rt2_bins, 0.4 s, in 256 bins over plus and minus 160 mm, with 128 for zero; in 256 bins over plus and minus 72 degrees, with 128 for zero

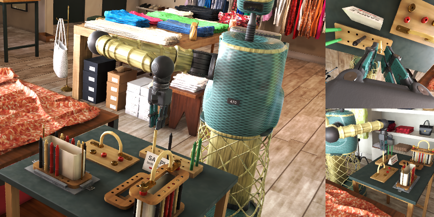R 632 -219 165, 0 0 -100, -20 -98 0, 20. Base. Camera 2037 277 801, -88 -30 -36, -36 93 10

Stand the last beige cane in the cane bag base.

0 128 128 114 128 128 128 209 128 128 128
